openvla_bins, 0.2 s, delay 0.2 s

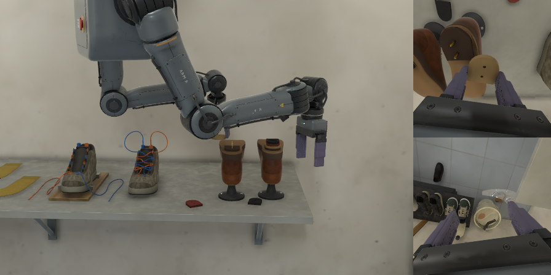R 308 62 1619, 0 98 22, -34 -21 92, 94. L 47 -15 2021, 8 89 45, -95 -6 29, 53. Base. Camera 672, 0 -98 -22

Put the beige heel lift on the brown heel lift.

128 128 128 128 128 128 255 138 132 122 129 114 125 117 128 128 128
